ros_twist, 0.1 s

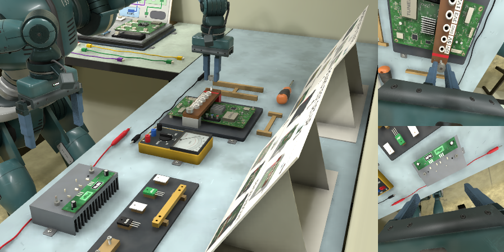R 451 -262 959, 0 0 -100, 0 -100 0, 110. L 438 312 894, 0 -1 -100, -97 -24 0, 19. Base. Camera 1192 -788 1413, -54 71 -46, 80 61 0

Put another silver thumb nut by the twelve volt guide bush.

right_twist: {linear: {x: 0.000, y: 0.000, z: 0.000}, angular: {x: 0.00, y: 0.00, z: 0.00}}
right_gripper: {position: 0.110}
left_twist: {linear: {x: 0.007, y: 0.000, z: -0.018}, angular: {x: 0.00, y: 0.00, z: 0.00}}
left_gripper: {position: 0.000}
cmd_vel: {linear: {x: 0.000, y: 0.000}, angular: {z: 0.00}}
